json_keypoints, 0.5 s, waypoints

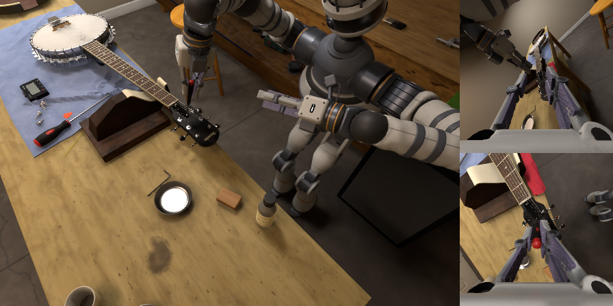R 512 -145 189, 14 -18 -97, -90 38 -20, 13. L 399 30 216, 28 -95 -17, -66 -6 -75, 35. Camera 780 349 670, -37 -45 -81, -77 63 0
{"right": {"points": [495.4, -123.1, 305.7, 526.6, -151.4, 192.2, 497.0, -139.0, 185.7]}, "left": {"points": [365.6, 143.9, 236.6, 380.7, 28.9, 195.6, 416.8, 32.0, 236.6]}}

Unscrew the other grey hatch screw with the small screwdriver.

{"right": {"points": [493.5, -123.0, 305.9, 510.6, -154.7, 191.0, 509.3, -135.1, 187.2]}, "left": {"points": [365.6, 144.1, 236.4, 380.8, 29.0, 195.4, 416.9, 32.2, 236.4]}}
